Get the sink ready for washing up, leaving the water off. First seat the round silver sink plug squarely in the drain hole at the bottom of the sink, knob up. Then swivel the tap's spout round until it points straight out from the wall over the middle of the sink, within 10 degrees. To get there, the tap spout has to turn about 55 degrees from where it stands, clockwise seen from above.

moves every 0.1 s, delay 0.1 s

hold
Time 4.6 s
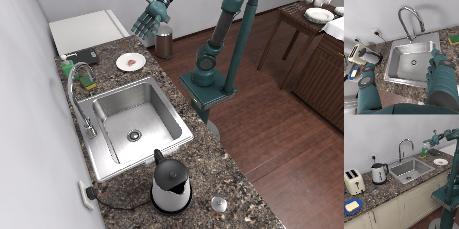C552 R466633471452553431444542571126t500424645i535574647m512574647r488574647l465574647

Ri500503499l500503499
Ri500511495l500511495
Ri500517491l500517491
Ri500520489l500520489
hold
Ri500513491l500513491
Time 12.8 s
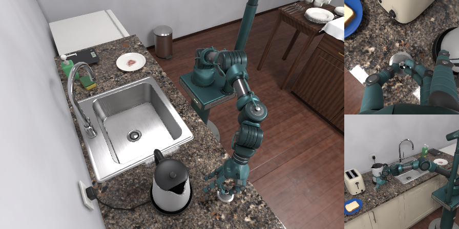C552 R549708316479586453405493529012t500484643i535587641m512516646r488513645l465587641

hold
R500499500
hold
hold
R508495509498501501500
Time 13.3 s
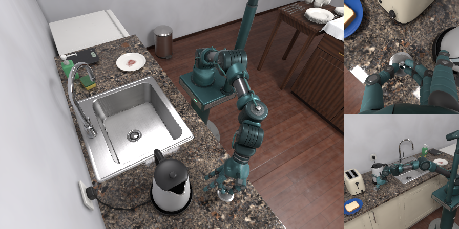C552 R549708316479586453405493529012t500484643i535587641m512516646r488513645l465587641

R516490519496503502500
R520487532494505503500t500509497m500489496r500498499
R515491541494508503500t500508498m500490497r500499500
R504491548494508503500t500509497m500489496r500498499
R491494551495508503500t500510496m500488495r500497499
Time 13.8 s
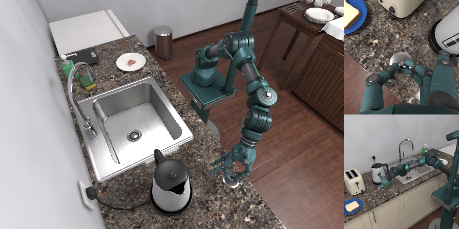C552 R556704330472580448408492538012t500484643i535587641m512516646r488513645l465587641

R477495548497508503500t500512495m500486495r500495499
R468497544498507502500
R461498539499505501500t500513495m500485495
R458498538500505501500
R457499535500505501500t500512496m500486495r500497499
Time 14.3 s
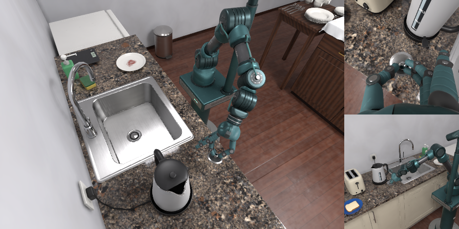C552 R541701354463576447413491549011t500485643i535587641m512516646r488512645l465587641

R457500533500505500500t500510496i500501499m500487495r500498499l500501499
R456502533501504500500t500508497m500488496r500499500
R455503533501504500500
R456504532501504499500
R456506532502504499500m500488495
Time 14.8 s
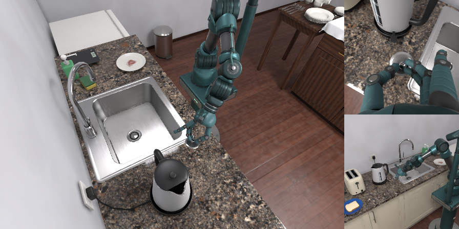C552 R517702372458576450417491555011t500485643i535584643m512516646r488513646l465584643

R455509533502504499500
R456510533502504499500
R458512533502504498500
R459514533502504498500
R460517534503504498500
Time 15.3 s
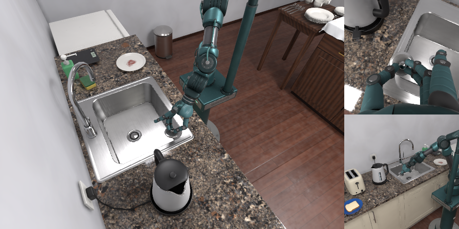C552 R494707389458579455421492561011t500485643i535584643m512516646r488513646l465584643

R462520534503504497500
R463522534503504497500
R464525534503504497500
R465528533504504497500
R466530532504504497500
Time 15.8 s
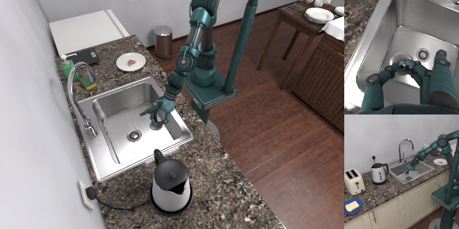C552 R474719407459583463425493566011t500485643i535584643m512516646r488513646l465584643

R468532530503504496500
R468534527503504496500
R470535522503503497500
R474533515503502497500
R480528509502502498500
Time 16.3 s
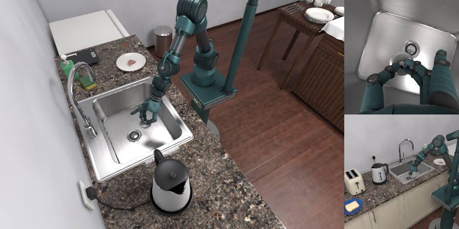C552 R458737421462588470429493570011t500485643i535584643m512516646r488513646l465584643

R485522503501501499500
R492512500
R497504500
hold
hold
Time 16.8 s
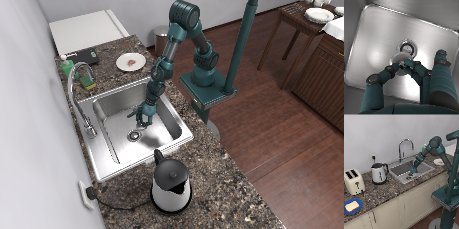C552 R452745423463589472429493571011t500485643i535584643m512516646r488513646l465584643

R493507498
R486515496
R479523495
R475526494
R477527495
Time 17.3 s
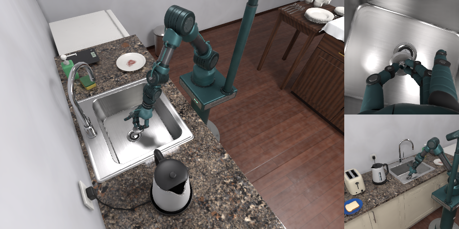C552 R446752421463589472429493571011t500485643i535584643m512516646r488513646l465584643

R482524495t500509497m500487495
R490519497t500511496m500485494r500497499l500505497
R495517499500501500500t500508497m500487495r500499500
R499512500
R500509500
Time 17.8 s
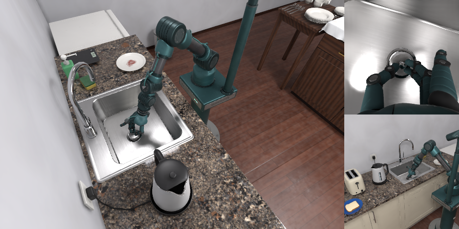C552 R439763419463589472430493571011t500485644i535584643m512516646r488513646l465587641

R501507500
R500506500
R501507500t500510496m500486495r500498500
R501507501t500512495m500485494r500497500
R501507501t500514494m500484493r500496499
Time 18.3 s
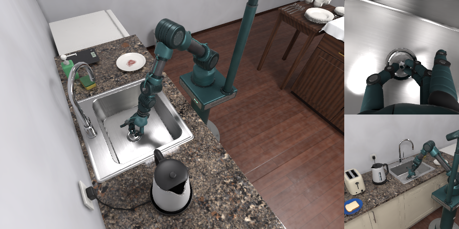C552 R439765419463589472430493571011t500485644i535584643m512516646r488512645l465589640

hold
R501504501r500497500
R501501501
R501500501
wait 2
Rt500507498i500503499m500492497r500498500
R501501500500499500500t500501500i500501500m500499500r500499500
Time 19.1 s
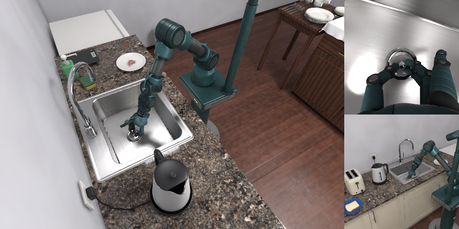C552 R439765419463589472430493571011t500485644i535584643m512516646r488512645l465589640

Rt500499500m500501500r500501500
R501499500i500498501
R501494501499500499500t500499500m500500499r500502500
R501487502t500498500i500499500m500500499r500503500l500501499
R501477503499500500500t500494500i500504498m500504500r500506500l500503498
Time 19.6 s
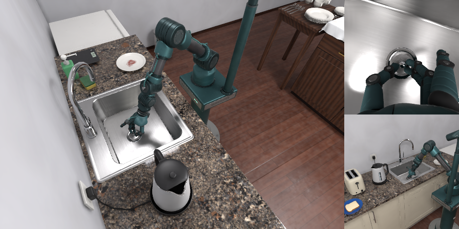C552 R439763419464589471429494571014t500483644i535583643m512518646r488514645l465589640

R500468505499499501500t500490500i500512492m500509501r500510501l500506496
R498459509498498501500t500487500i500513492m500512501r500513501l500512491
R495454512497497501500t500486500i500508494m500513500r500514501
R492452516496496502500t500485500i500510492m500513500r500514500l500505496
R490454518495495502500t500486500i500507494m500512500r500513500l500504496
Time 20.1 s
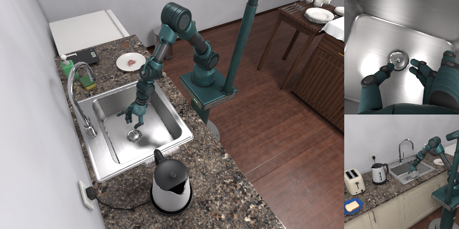C552 R438743424463587467427495568040t500471644i535595636m512530646r488528646l465598633

R487455520494495502500i500507494m500508500l500504496
R485456521494495503500m500504500
R484458522495495503500m500501500
R483459523495495502500
R482459524495495502500
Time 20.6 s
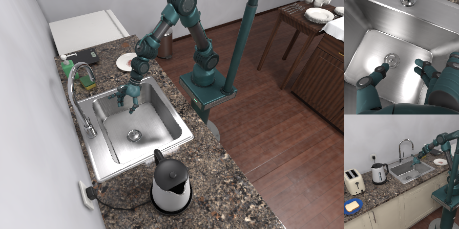C552 R431720434463581455421498562060t500460644i535602629m512539646r488539646l465602629

R481458525495495503500
R481460525495496502500
R480461525495496502500
R479462525495496502500
R479462526495496502500
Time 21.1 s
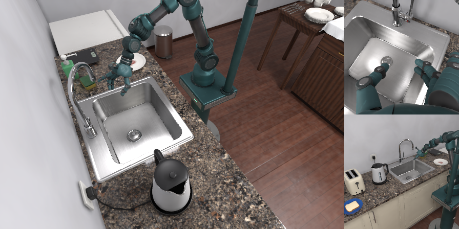C552 R420698447464575445417500555061t500460644i535602629m512539647r488539646l465602629

R479461524496496502500
R478460521496496503500
R479463514496496502500
R481468507497497501500
R486475499498498501500
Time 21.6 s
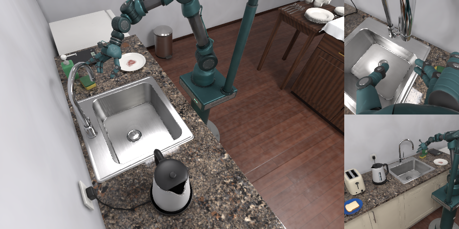C552 R409678458465570437413500549061t500460644i535602629m512539647r488539646l465602629

R490482494498499501500
R495491494
R498497498
hold
hold
R495498492t500502500m500498500r500498500
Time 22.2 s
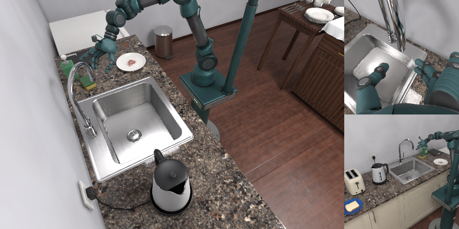C552 R406671456465568436412500548061t500460644i535602629m512539647r488539646l465602629

R490496483t500505500m500495500r500495500
R487495476
R485495474t500505500m500495500r500495500
R487497478t500505500m500495500r500495500
R490500484t500505500m500495500r500495500
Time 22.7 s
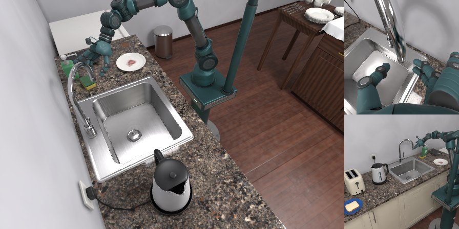C552 R401669447465568436412501548053t500463644i535602629m512535647r488535646l465602629

R495500491500500501500t500505500m500495500r500495500
Rt500505500m500495500r500495500
Rt500505500m500495500r500495500
R502500500t500505500m500495500r500495500
R507500499500502500500t500505500m500495500r500495500
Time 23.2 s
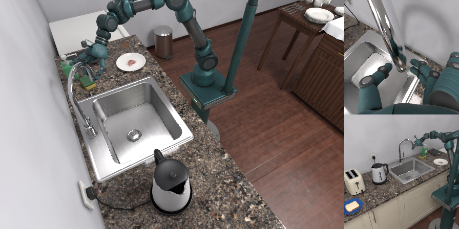C552 R398669443465568436412500548041t500469644i535602629m512528647r488528646l465602629

R514499497500504500500t500505500m500495500r500495500
R524499494500507500500t500505500m500495500r500495500
R531500491500509500500t500505500m500499500r500495500
R536500486500511500500t500505500m500501500r500501500
R538500482500512500500t500505500
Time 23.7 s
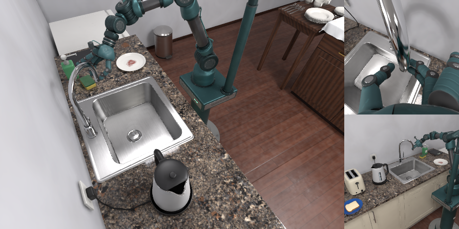C552 R407669441459568439417500556030t500474644i535602629m512523647r488522647l465602629

R538500478500513500500t500505500m500501500
R535500475501513500500t500505500
R533500471501513500500t500505500
R530500469500512500500t500505500
R526500470500511500500t500505500
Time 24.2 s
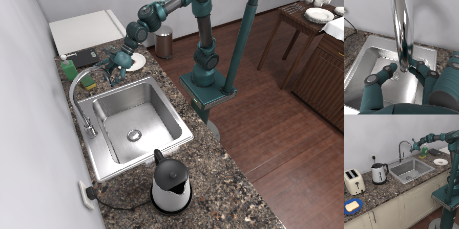C552 R426669429446568450432500573026t500480644i535603629m512525647r488525647l465602629

R519500474500510500500t500505500r500499500
R513500479500507500500t500505500
R508500486500504500500t500505500
R504500493500502500500t500505500
Rt500505500
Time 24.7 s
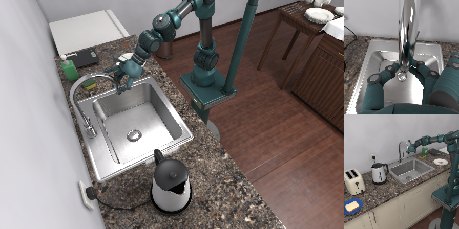C552 R435669417439568459444500583020t500486644i535603629m512524647r488525647l465602629

Rt500502499m500497499r500497499
R500500500t500506497i500497503m500493498r500492498l500497503
Rr500493498
Rt500502500i500499501m500498500r500498500l500499501
R500500500t500499500i500501499m500502500r500501500l500501498
Ri500502498r500502500l500502498
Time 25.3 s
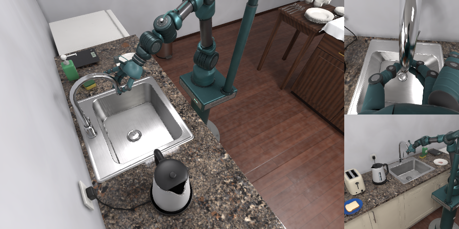C552 R435669417439568459444500583017t500488644i535600631m512523646r488525647l465600631

Rt500499500m500502500r500502500
R504500503t500498500m500502500r500502500
R510500507t500496500m500504500r500504500
R518499512t500491500m500507500r500507500
R524498516t500485500i500503497m500510500r500509500
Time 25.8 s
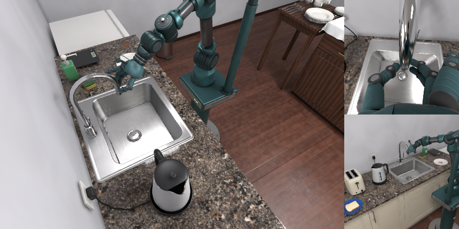C552 R437669418439568459444500583023t500486645i535600632m512527647r488528647l465602629

R530493520501500499500t500481500m500511500r500510500
R534489522501500498500t500481500m500511500r500511500
R536486524502500498500t500483500i500504496m500511500r500512500
R534485523502500498500t500484500m500512500r500512500
R531486521502500498500t500485500m500512500r500512500
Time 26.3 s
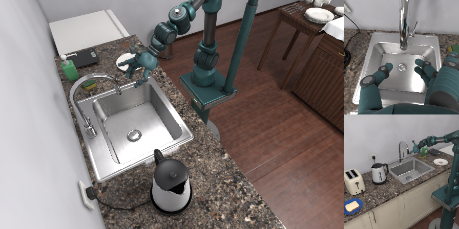C552 R453665429440569460444500583056t500467645i535600632m512541647r488542647l465602629

R526489517501500498500t500486500m500511500r500511500
R520491513501500498500t500490499m500506499r500506499
R514493509m500502499r500502499
R507497505m500499500r500499500
Rm500498500r500498500
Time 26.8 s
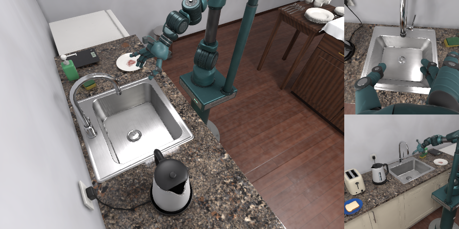C552 R466659437442572461444500583084t500452645i535600632m512553646r488554647l465602629

Rm500497500r500497500
Rm500497500r500497500
Rm500497500r500497500
Rm500497500r500497500
Rr500497500
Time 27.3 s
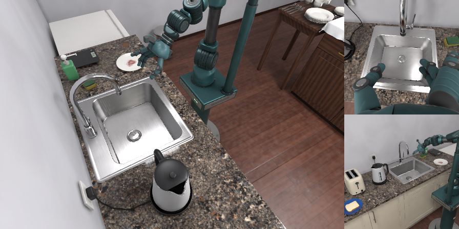C552 R466659438442572461444500583082t500450644i535600632m512550646r488551647l465602629

hold
hold
hold
hold
hold
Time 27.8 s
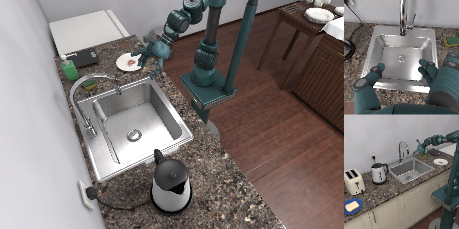C552 R466659438442572461444500583081t500450644i535600631m512549646r488549646l465602629

done
